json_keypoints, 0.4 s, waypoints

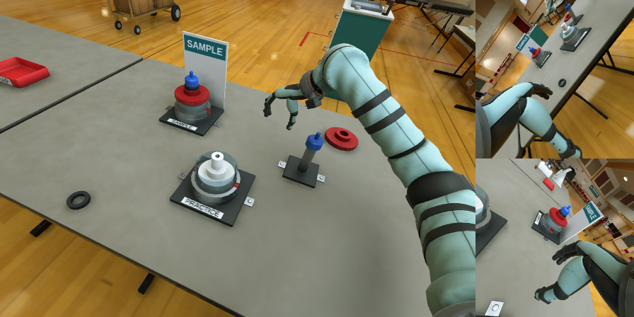R 605 -363 919, 1 1 -100, 92 38 1, 60, tips 13 3 104, 18 76 105, 4 76 105. L 473 305 942, 2 3 -100, -63 78 2, 81, tips 13 17 100, 18 -96 100, 4 -96 102. Base. Head -24 32. Camera 208 -36 1260, 61 -34 -71, -39 -91 10
{"right": {"points": [603.8, -363.9, 1038.5, 568.2, -378.5, 918.0, 642.0, -348.0, 919.0], "thumb": [12.7, 3.2, 104.3], "index": [17.5, 75.6, 105.2], "middle": [3.5, 75.7, 105.4]}, "left": {"points": [471.5, 301.3, 1061.9, 441.9, 344.5, 942.8, 504.9, 266.1, 941.2], "thumb": [12.6, 17.0, 99.9], "index": [17.7, -95.6, 100.1], "middle": [3.7, -95.8, 101.7]}, "base": [0.0, 0.0, 0.000], "head": [-0.417, 0.559]}

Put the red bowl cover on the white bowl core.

{"right": {"points": [599.9, -525.9, 1008.8, 560.4, -531.7, 888.8, 639.7, -520.5, 888.9], "thumb": [12.8, 3.1, 104.2], "index": [17.5, 75.8, 105.2], "middle": [3.6, 75.9, 105.4]}, "left": {"points": [471.7, 300.9, 1062.2, 442.1, 344.2, 943.2, 505.2, 265.9, 941.5], "thumb": [12.6, 17.2, 99.5], "index": [17.7, -95.7, 100.0], "middle": [3.8, -96.1, 101.7]}, "base": [-0.1, -0.1, 0.000], "head": [-0.416, 0.558]}
